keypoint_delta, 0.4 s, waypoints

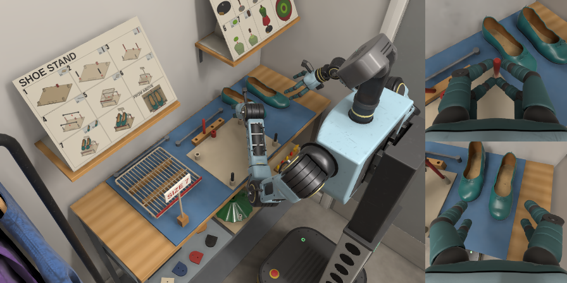R 327 1110 1279, -62 71 33, 47 0 88, 93, tips 19 -55 131, 19 54 131, -19 54 131, -19 -54 131. L 95 1135 1171, -14 65 74, 98 0 19, 8, tips 19 13 131, 19 -11 131, -19 -7 130, -19 6 130. Base. Camera 1253, -2 75 66, 100 2 0

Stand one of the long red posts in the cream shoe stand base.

R500500500498500496502500504t500500500i500500500m500500500r500500500 L500511500493501499508501502t500496499i500507498m500504498r500496499
